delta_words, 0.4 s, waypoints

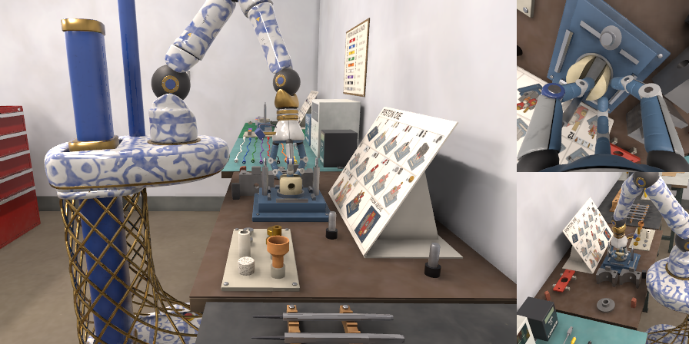R 83 249 981, 3 99 -17, 0 17 99, 29, tips 0 -23 146, 20 11 146, -19 11 146. Base. Camera 337, 0 24 97, 100 1 0

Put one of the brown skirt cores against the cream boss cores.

R up 22 open 1t500499500i501500500m499500500
